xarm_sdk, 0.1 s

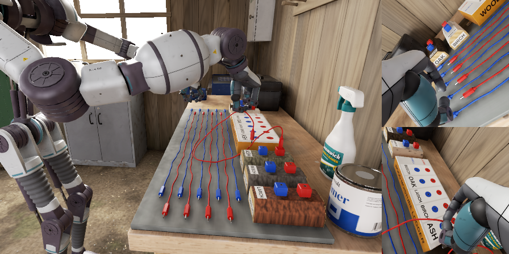R 852 -114 163, -1 -1 -100, 76 65 -1, 0, tips 24 49 134, 28 66 136, 9 56 78. L 641 390 78, 9 25 -96, -100 0 -9, 3, tips 24 -41 133, 27 -76 136, 8 -54 93. Base. Camera 741 -882 377, -9 94 -33, 100 9 0
right.set_servo_cartesian([852.4, -114.4, 162.9, -179.3, 0.1, 130.7])
right.set_gripper_position(0)
right.move_thumb(24.5, 48.9, 134.3)
right.move_index(27.6, 65.9, 135.9)
right.move_middle(8.8, 56.0, 78.4)
left.set_servo_cartesian([641.0, 390.5, 78.3, -174.6, 14.5, -88.9])
left.set_gripper_position(24)
left.move_thumb(23.9, -41.3, 133.0)
left.move_index(26.8, -75.8, 135.6)
left.move_middle(8.5, -54.2, 93.0)
base.move(0.0, 0.0, 0.0)

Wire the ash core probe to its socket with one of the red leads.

right.set_servo_cartesian([853.9, -109.2, 177.9, -179.3, 0.0, 130.7])
right.move_thumb(25.0, 60.3, 127.6)
right.move_index(29.6, 55.0, 129.9)
right.move_middle(8.9, 56.0, 78.3)
left.set_servo_cartesian([640.8, 390.6, 77.9, -174.7, 14.5, -88.9])
left.set_gripper_position(23)
left.move_thumb(23.9, -41.5, 132.9)
left.move_index(26.9, -76.6, 135.6)
left.move_middle(8.5, -54.2, 93.2)
base.move(0.1, 0.0, 0.0)
